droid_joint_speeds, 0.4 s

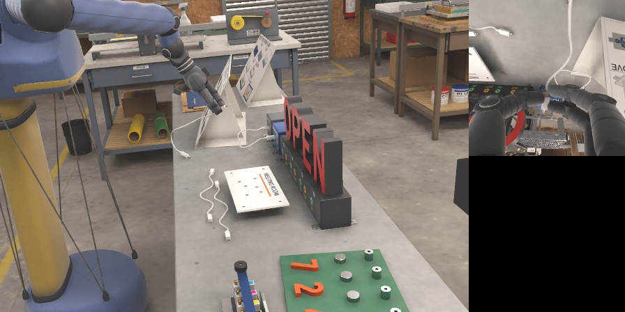R joints 98 74 -111 128 -58 -31 47, 681 -428 172, 51 -1 -86, 2 100 -1, 4, tips 0 -15 158, 15 11 159, -15 12 160. Torso joints 847. Base. Camera 571 -2104 673, 8 93 -37, 99 -12 -8

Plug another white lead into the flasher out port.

[-0.26, -0.20, 0.03, -0.68, 0.30, 0.71, -0.50, 1.00, 0.000, 0.000, 0.000, 0.000, 0.000, 0.000, 0.000, 0.000, 0.000, 0.000, 0.000, 0.000, 0.000]
